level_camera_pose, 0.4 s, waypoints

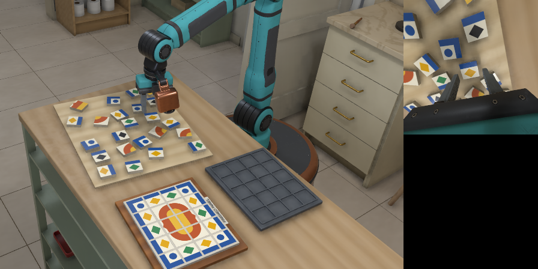R -79 911 1345, 0 100 0, 94 0 35, 53. Camera 1824, 5 60 80, 100 -9 0
R480728586500600500594500535053

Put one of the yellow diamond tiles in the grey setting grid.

R480734586
